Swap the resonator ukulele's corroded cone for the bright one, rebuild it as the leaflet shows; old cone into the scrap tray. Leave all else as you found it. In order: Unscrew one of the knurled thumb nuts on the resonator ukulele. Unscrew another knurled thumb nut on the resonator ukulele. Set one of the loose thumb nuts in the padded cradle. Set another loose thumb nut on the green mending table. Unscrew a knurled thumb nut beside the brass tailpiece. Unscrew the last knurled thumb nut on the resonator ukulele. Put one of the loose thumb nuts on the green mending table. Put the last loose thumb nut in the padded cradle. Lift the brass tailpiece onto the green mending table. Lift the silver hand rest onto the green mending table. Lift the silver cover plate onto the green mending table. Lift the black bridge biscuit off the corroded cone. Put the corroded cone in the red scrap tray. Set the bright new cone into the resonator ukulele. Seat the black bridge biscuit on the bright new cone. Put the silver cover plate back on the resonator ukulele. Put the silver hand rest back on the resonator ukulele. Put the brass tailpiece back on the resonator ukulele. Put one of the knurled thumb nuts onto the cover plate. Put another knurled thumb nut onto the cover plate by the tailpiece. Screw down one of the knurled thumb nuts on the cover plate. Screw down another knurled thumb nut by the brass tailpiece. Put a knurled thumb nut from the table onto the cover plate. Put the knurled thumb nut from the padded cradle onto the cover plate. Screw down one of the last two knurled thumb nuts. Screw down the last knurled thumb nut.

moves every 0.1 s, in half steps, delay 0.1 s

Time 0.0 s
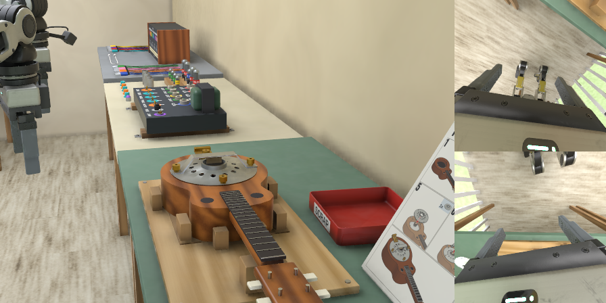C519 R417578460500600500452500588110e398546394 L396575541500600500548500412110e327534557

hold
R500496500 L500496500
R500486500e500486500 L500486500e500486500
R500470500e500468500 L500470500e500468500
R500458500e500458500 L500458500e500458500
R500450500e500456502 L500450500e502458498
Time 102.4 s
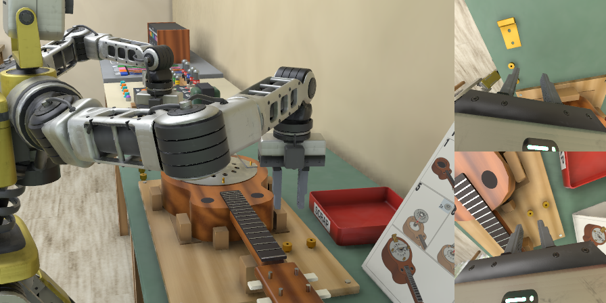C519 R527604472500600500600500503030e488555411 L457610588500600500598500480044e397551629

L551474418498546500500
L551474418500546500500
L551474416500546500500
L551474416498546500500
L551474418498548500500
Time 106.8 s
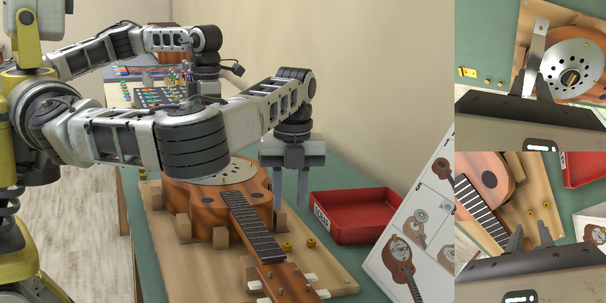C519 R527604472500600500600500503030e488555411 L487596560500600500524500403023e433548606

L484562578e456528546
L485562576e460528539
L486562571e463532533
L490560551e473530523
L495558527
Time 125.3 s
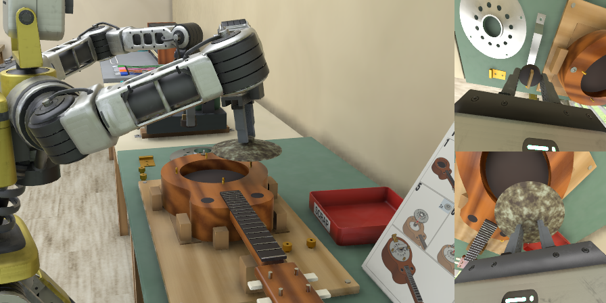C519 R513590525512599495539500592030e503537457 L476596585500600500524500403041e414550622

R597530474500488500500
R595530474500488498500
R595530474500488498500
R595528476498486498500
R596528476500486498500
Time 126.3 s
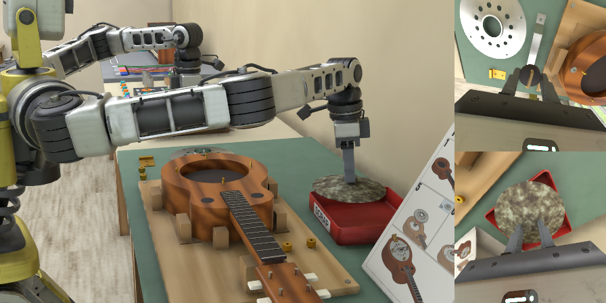C519 R565607511513599498517500599030e507552460 L476596585500600500524500403041e414550622

R532522494
R510506502500498498500
hold
hold
hold
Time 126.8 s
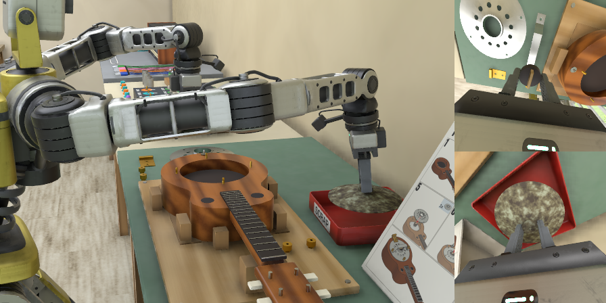C519 R571610510514599498514500599030e508556466 L475596585500600500524500403041e414550622

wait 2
R502526500
R502550498
R502554498
R502544498
R500532500
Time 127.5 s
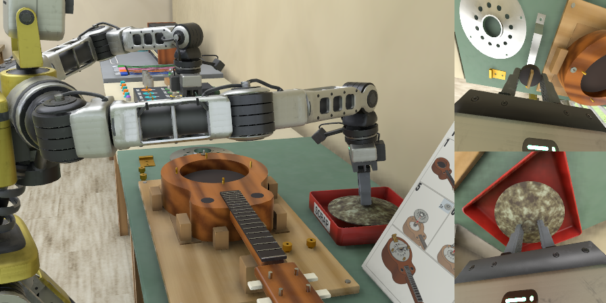C519 R572618510514599498514500599030e508560466 L476596584500600500524500403041e414550622

R500520500
R500510500
R500504500500500500522
hold
hold
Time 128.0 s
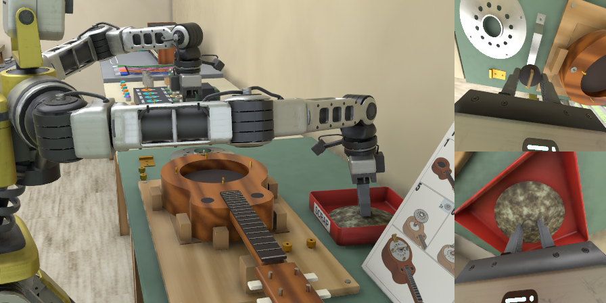C519 R572623510514599498514500599032e508562466 L475596585500600500524500403041e414550622

hold
R500498500
hold
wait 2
R500484500
R500464500
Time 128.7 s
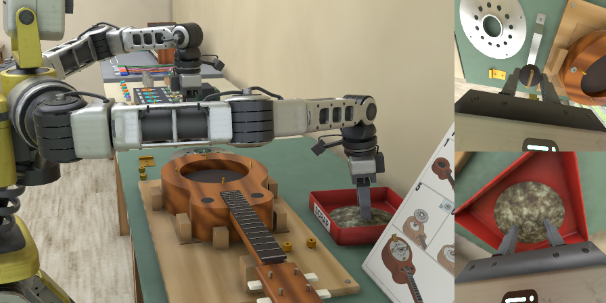C519 R572623510514599498514500599052e508562466 L476596585500600500524500403041e414550622

R498440498
R498426491500502502500
R493432474500508502500e496462477
R487450453500514500500e498466449
R482476427500522500500e495480422
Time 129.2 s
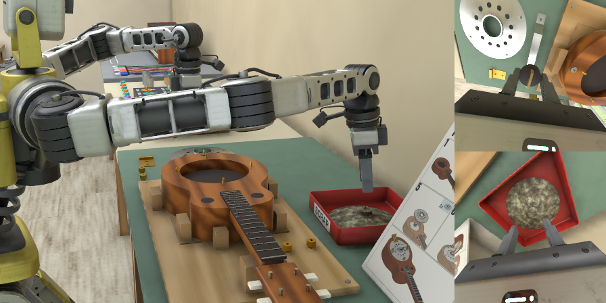C519 R571607506513599497518500598052e507555463 L475596585500600500524500403041e414550622

R478494408502526502500e490492406
R474504397502530502500e483496401
R472508394500532502500
R470510394500532502500
R472510394502530502500
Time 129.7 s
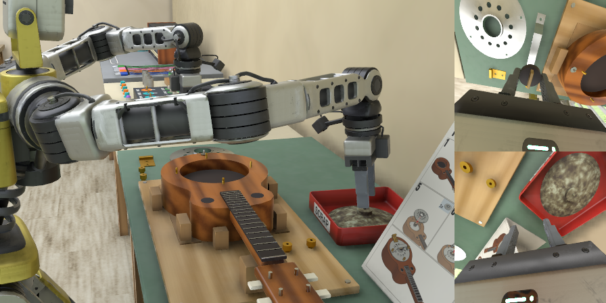C519 R564606480511599495544500590052e503552438 L475596585500600500524500403041e414550622

R472508394502530502500
R470508394500532502500
R472508394500532502500
R474508393500532502500
R479510392500532502500
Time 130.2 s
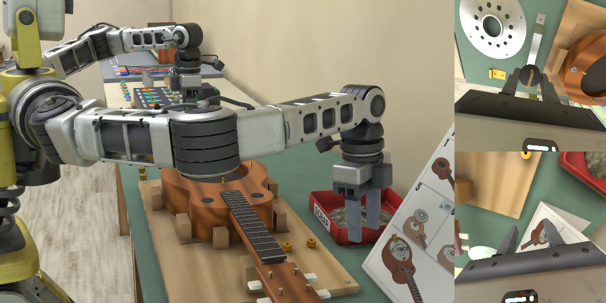C519 R556608450508599493568500573052e492556416 L475596585500600500524500403041e414550622

R485510393500532500500
R489508392498532500500
R491508390498534500500
R493508391498534500500
R493510391498534500500
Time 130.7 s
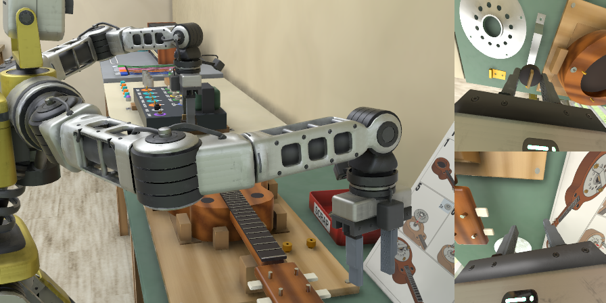C519 R552611420506599490588500548052e481561404 L475596585500600500524500403041e414550622

R493510393498534500500
R493508391496534499500
R493508391498534500500
R493510394498532500500
R494518409498528500500
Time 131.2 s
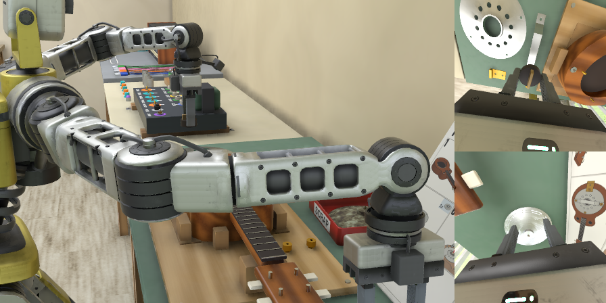C519 R550613392502599488598500520052e477563400 L475596585500600500524500403041e414550622

R498522430498522500500
R500516461498512500500
hold
hold
hold
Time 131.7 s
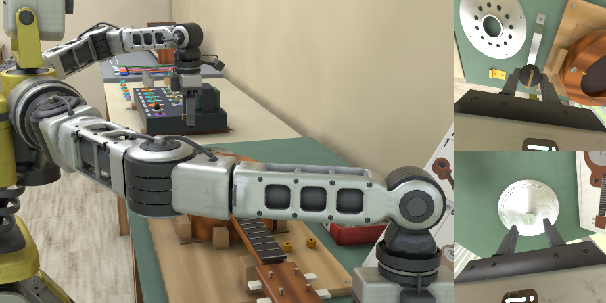C519 R549617377500599487600500503052e479563402 L475596585500600500524500403041e414550622

R500500500
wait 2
R500508500
R498518500
R498526500
R498528500
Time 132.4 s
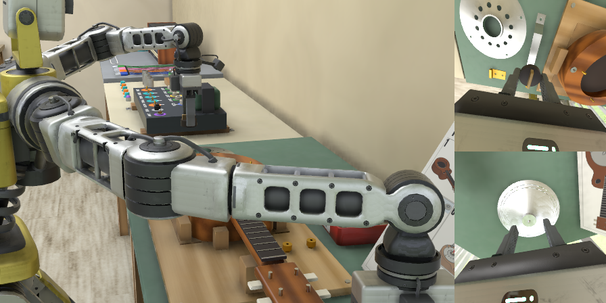C519 R549619377501599486600500503052e479564402 L475596585500600500524500403041e414550622

R500524502
R500518500
R500510500
hold
hold
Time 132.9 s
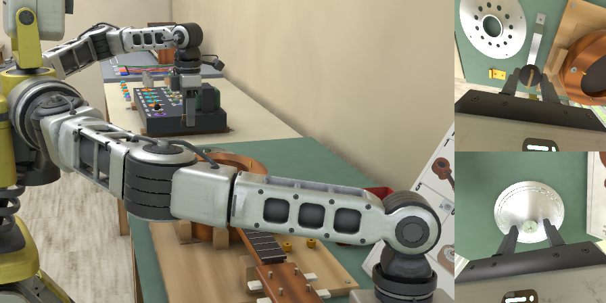C519 R549624377500599486600500503052e479565402 L475596584500600500524500403041e414550622

R500498500500500500473
hold
R500500500
hold
hold
R500500500500500500492
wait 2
R500484500
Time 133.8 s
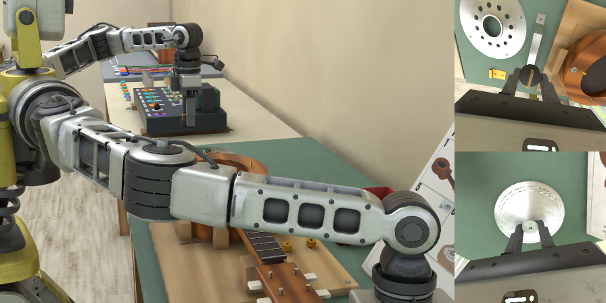C519 R549624377500599486600500503030e479565402 L475596585500600500524500403041e414550622

R500464500
R500438500
R500418500
R499410504498498500500
R496412509
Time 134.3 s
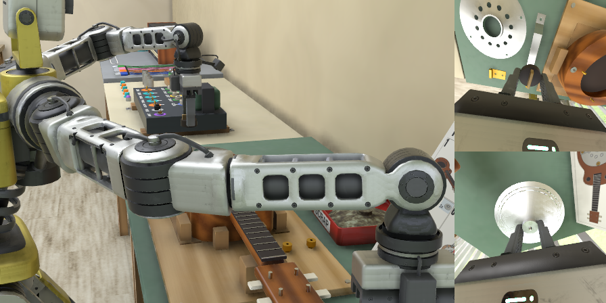C519 R549609377501599487600500503030e479563402 L475596585500600500524500403041e414550622

R490428529500494502500
R482448549500488502500
R474468570500482500500
R466482589500478500500
R462492600502476502500
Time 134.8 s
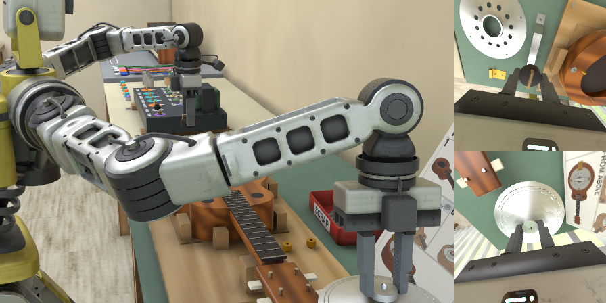C519 R544593390503599486599499515030e476562399 L475596584500600500524500403041e414550622

R463496605502474502500
R463496605502474500500
R461496604502474500500
R461496604502476502500
R462496607502476502500
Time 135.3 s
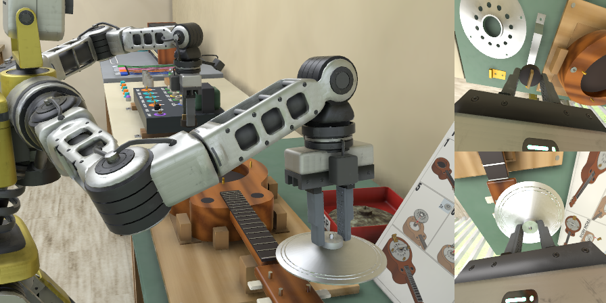C519 R534591418506599486593499538030e471565396 L475596584500600500524500403041e414550622

R462496607502474502500
R460496606502474502500
R462496607502474502500
R462496607502474500500e533478527
R462496607502474500500e536472532
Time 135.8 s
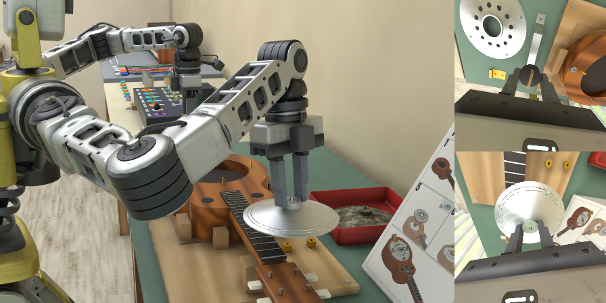C519 R524590444508599487582500557030e476562400 L475596584500600500524500403041e414550622

R461494604502474502500e540464536 L500500500
R461494604502474502500e544468544
R463494605502476500500e547466552
R463496605502476502500e549464563
R462494607502474502500e547462571
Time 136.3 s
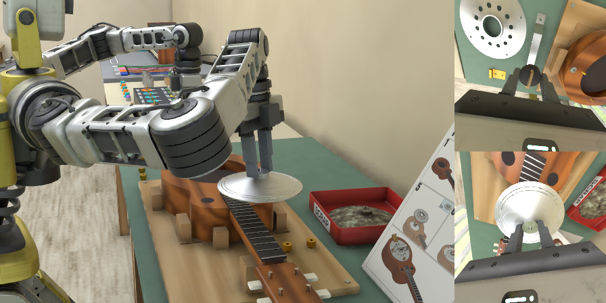C519 R513588475511599490564500577030e488553411 L476596584500600500524500403041e414550622

R461494604502474500500e543464580
R461494602500474500500e538464585
R463494605500474500500e535466591
R463494605502476500500e528470595
R461496602502476500500e520472596
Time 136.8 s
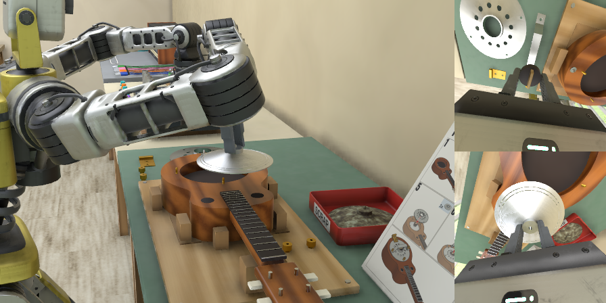C519 R502586504513599493543501590030e500543434 L476595585500600500524500403041e414550622

R462496600502476500500
R468506589502478500500
R473522574500480500500
R482544549500486500500
R491558527502494500500
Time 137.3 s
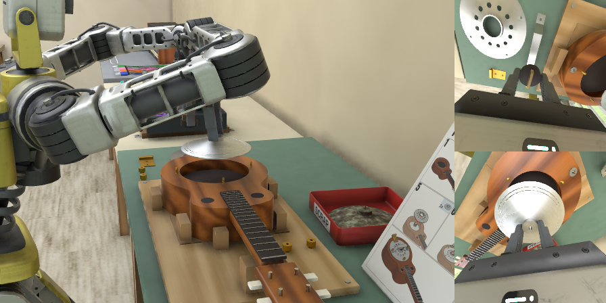C519 R493589529514599496524501597030e503539459 L476596585500600500524500403041e414550622

R496554511502498500500
R500540502
R500520500
R500506498
hold
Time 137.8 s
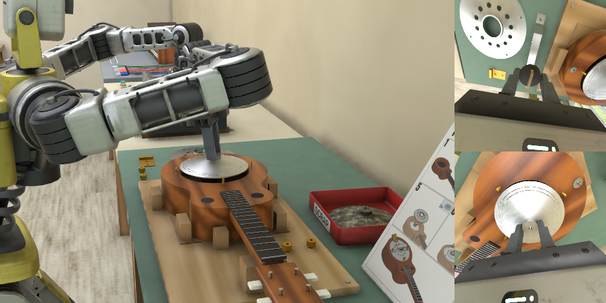C519 R492600531514599497522500597030e505544463 L476596584500600500524500403041e414550622

R500500500
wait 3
R500502500
R502506500
R502510498
R502510498
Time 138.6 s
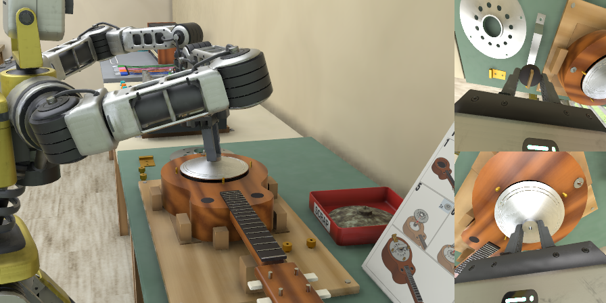C519 R493601531514599497523500597030e505544463 L476596585500600500524500403041e414550622

R500510500
R500510500
R500510500
R500510500
R500510500
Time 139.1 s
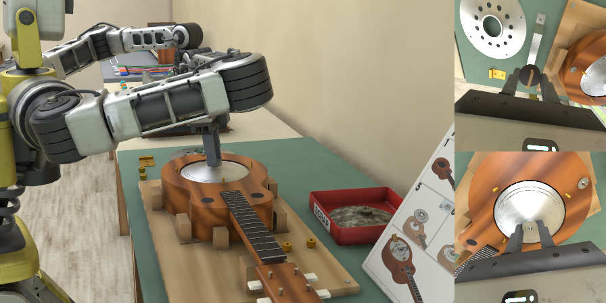C519 R493604531514599497523500597030e506546463 L476596584500600500524500403041e414550622

R500510500
R500510500
R500510500
R500510500
R500510500
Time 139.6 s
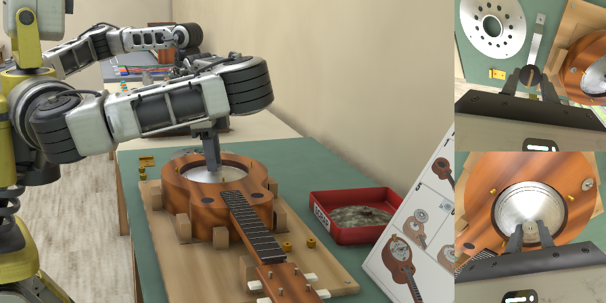C519 R493607531514599497523500597030e506547463 L476596584500600500524500403041e414550622

R500510500
R500510500e500498500
hold
R498502500
hold
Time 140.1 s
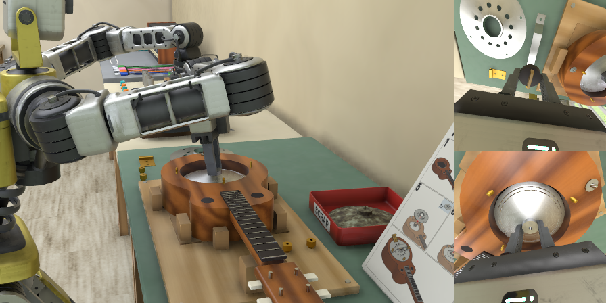C519 R493609531514599497523500597030e506548464 L476596584500600500524500403041e414550622

hold
R500500500
hold
hold
hold
R500500500500500500522
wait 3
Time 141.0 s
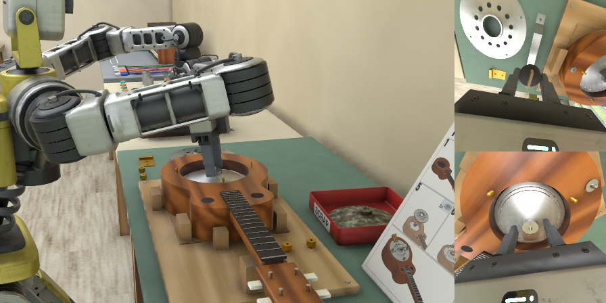C519 R493609531514599497523500597052e506548464 L476596585500600500524500403041e414550622

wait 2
R500488500
R500472498500500502500 L500500498
R506458489502500502500 L505500487
R515452476502500502478 L510502469
R525464456 L518504440
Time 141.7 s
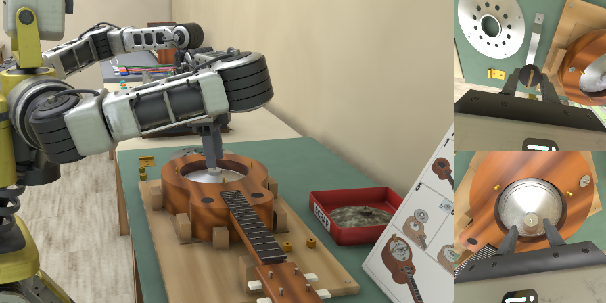C519 R494602529513599497522500597050e506545462 L476596583500600500524500403041e415550621

R534482442499500504500 L524506419
R543498427501500506500 L531506406
R549508418501500506500 L532508400
R550512414501500504500e480522408 L533508398
R549512416501500504500e474520415 L532506400
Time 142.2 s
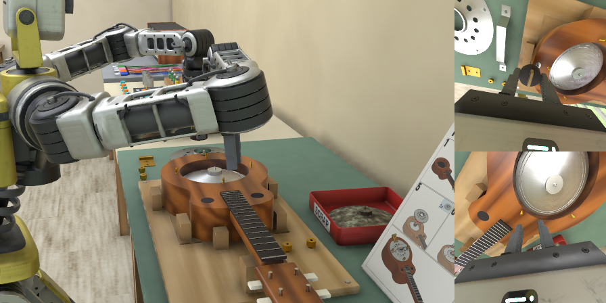C519 R505599510508600498522500597030e504548442 L484598559500600500524500403041e430549610

R549510416501500506500e471522423 L532506400
R549510416 L531508404
R549510416501500504500 L527516418
R549510416501500506500 L519522436
R549510420499500506500 L511516465
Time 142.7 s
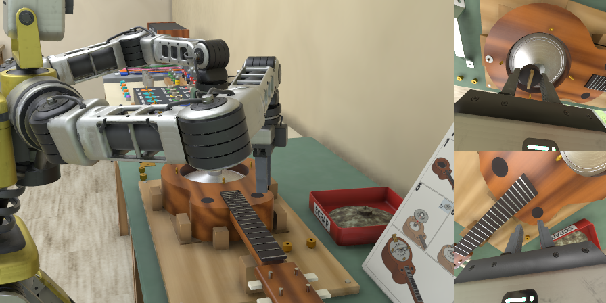C519 R518602487503600500522499597030e495554420 L492601533500600500524500403041e444549590

R543510429499500504500
R531506449
R519504467500500502500
R509502484
hold
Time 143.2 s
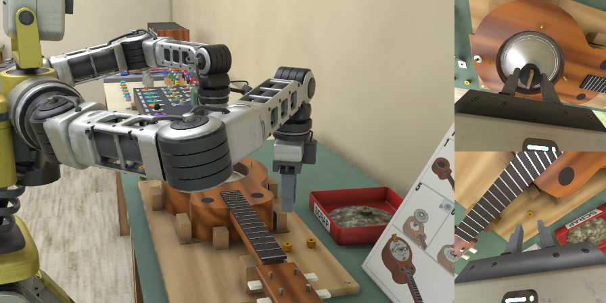C519 R527604472500600500522500598030e489559412 L493602531500600500524500403041e446550586

hold
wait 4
L500502500
L500506498
L502510498
L502510500
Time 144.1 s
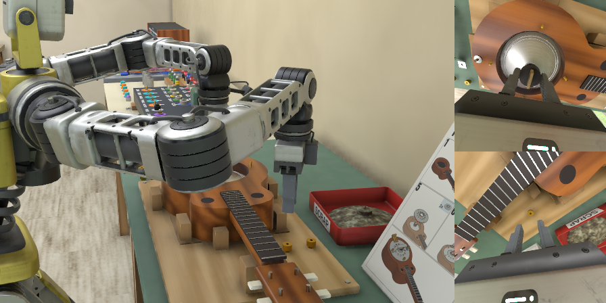C519 R527604472500600500522500598030e489559412 L493603531500600500524500403041e446551586

L500510500
L498510500
L500510500
L500508500
L500506500
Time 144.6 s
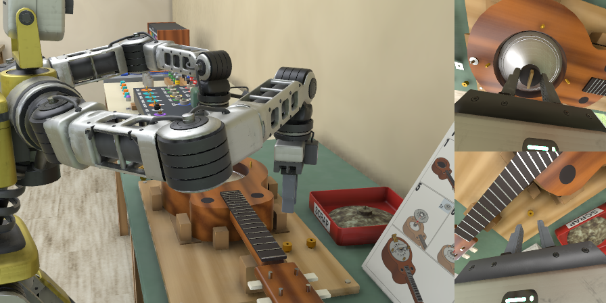C519 R527604472500600500522500598030e489559412 L493605531500600500524500403041e447552586

hold
hold
hold
L500500500500500500521
hold
hold
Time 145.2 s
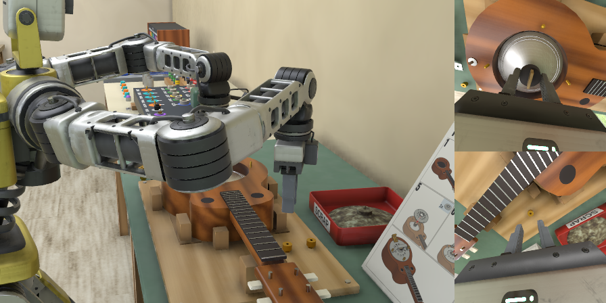C519 R527604472500600500522500598030e489559412 L493606531500600500524500403046e447552586

hold
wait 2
L500484500e496484501
L499468504
L499458516500498500500
L498458532500494500518
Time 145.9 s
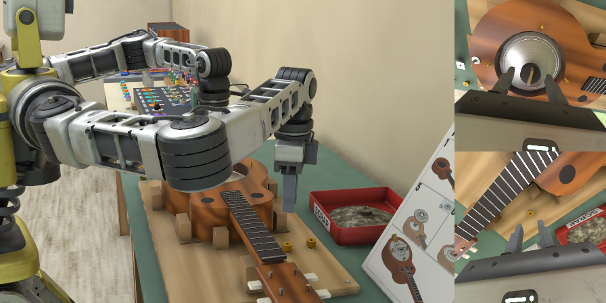C519 R527604472500600500522500598030e489558412 L493603531500600500524500403062e446550586

L493474556500490500500
L489496573500488500500
L490514590500484500500
L489524598500482500500
L488526602500482500500
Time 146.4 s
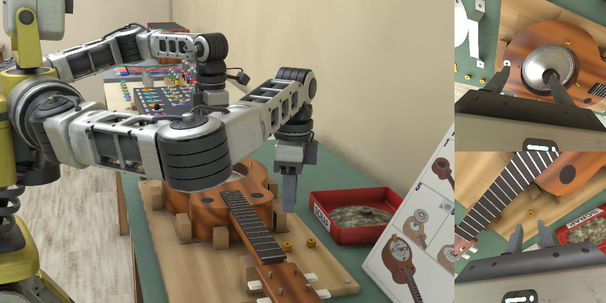C519 R527604472500600500522500598030e489558411 L491598548501600500534500406080e439548598

L488526602500484500500
L488528600500484502500
L488528600502482502500
L488526602502482500500
L488526602500484500500
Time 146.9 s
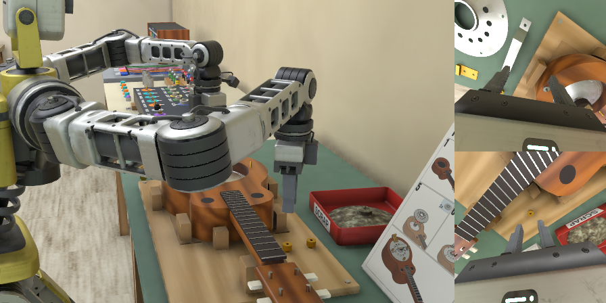C519 R527604472500600500522500598030e489558411 L488606576500600500549500413080e426553614

L490526602500482500500e459510531
L488526600500482500500
L488526600500484500500
L489528598502484500500
L491532584502486500500
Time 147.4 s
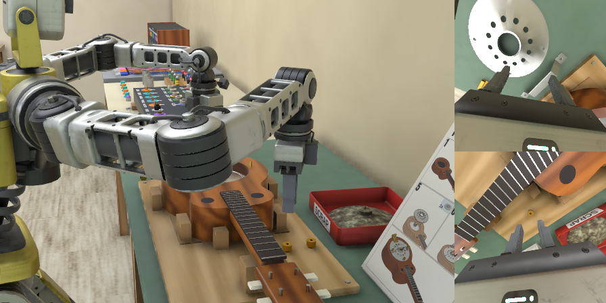C519 R527604472500600500522500598030e489558411 L484613604500600499563499422080e415557623

L491534564500488500500
L495522536
hold
hold
hold
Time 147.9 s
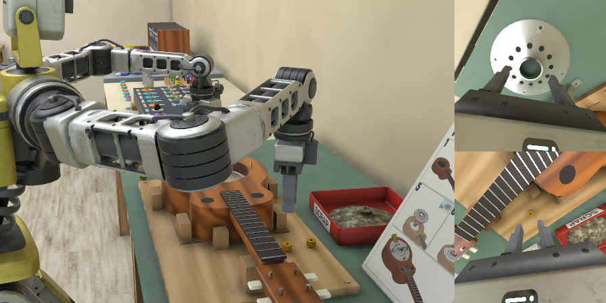C519 R527604472500600500522500598030e489558411 L483619618500600499569500428080e411561625

hold
L500500500
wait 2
L500508500
L500518500
L500526500
L500528500
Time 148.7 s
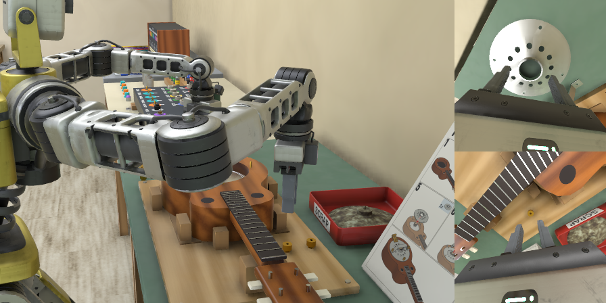C519 R527604472500600500522500598030e489558411 L483621618500600500569500428080e411562625

L500524500
L500516500
L500508500
hold
hold
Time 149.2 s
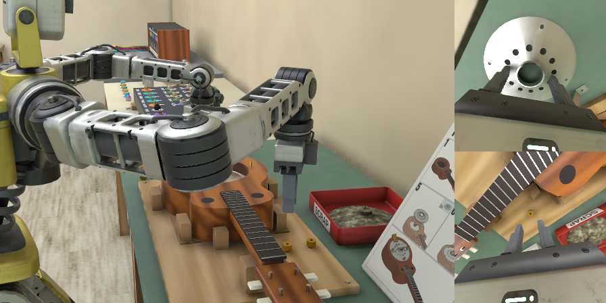C519 R527604472500600500522500598030e489558411 L483626618500600500569500428080e411564625

L500500500500500500460
L500500500500500500460
L500500500500500500460
L500500500500500500490
L500500500500500498490
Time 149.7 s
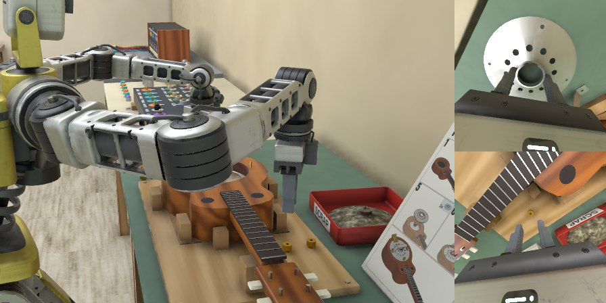C519 R527604472500600500522500598030e489558411 L483627618500600500569500428056e411564625

L500500500500500498490
L500500500500500500500
hold
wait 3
L500484500
L500464500
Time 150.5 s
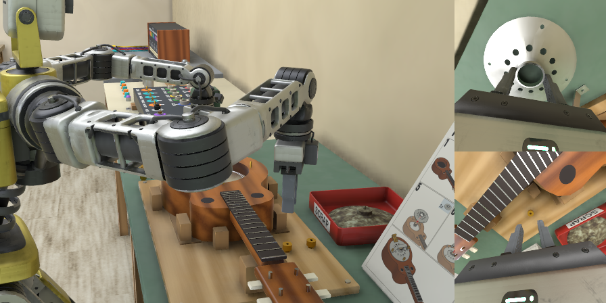C519 R527604472500600500522500598030e489558411 L483627618500600500569500428056e411564625

L500436498
L502418492
L504420472500504500500
L505434452500510500500e512466490
L511450427500514500500e522466484
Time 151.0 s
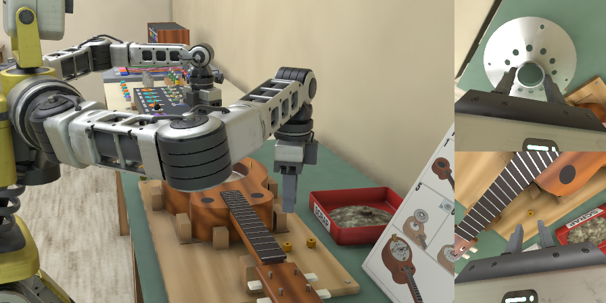C519 R527604472500600500522500598030e489558411 L483610615500600500568500427056e411557625

L512462409500516500500
L512468398500516500500
L511470394500518500500
L511472394500518500500
L513472394498518500500
